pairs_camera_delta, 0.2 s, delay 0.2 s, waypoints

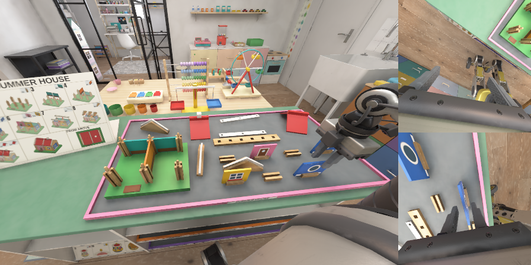R 387 86 423, 0 74 67, 11 66 -74, 30. L -378 116 54, 0 74 67, 91 -28 31, 110. Base. Head -25 42. Camera 440, 0 -74 -67

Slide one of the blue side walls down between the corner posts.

R: position x=+0 y=+31 z=+28 rotation rx=+0.1 ry=+0.0 rz=-0.1 | L: position x=+0 y=+0 z=+0 | base forward=+0 left=+0 turn_left=+0.0
